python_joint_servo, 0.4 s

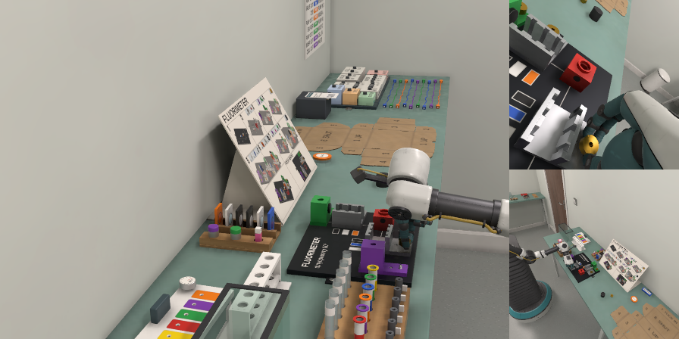R joints 28 3 69 -35 -97 89, 496 -365 23, 0 0 -100, -8 -100 0, 15, tips 10 30 124, 24 60 125, 7 60 125, -10 41 58, -21 40 52. Torso joints 428. Base. Camera 416 1009 670, 27 -90 -34, -96 -28 -3
arm.servo_j([0.482, 0.056, 1.197, -0.606, -1.690, 1.558])
arm.gripper.move(0.015)
arm.move_thumb(0.010, 0.030, 0.124)
arm.move_index(0.024, 0.060, 0.125)
arm.move_middle(0.007, 0.060, 0.125)
arm.move_ring(-0.010, 0.041, 0.058)
arm.move_little(-0.021, 0.040, 0.052)
torso.move(0.428)
base.move(0.000, 0.000, 0.000)

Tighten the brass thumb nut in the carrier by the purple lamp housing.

arm.servo_j([0.610, 0.055, 0.993, -0.574, -1.823, 1.868])
arm.gripper.move(0.000)
arm.move_thumb(0.023, 0.058, 0.113)
arm.move_index(0.021, 0.047, 0.120)
arm.move_middle(0.006, 0.046, 0.118)
arm.move_ring(-0.010, 0.043, 0.056)
arm.move_little(-0.022, 0.042, 0.051)
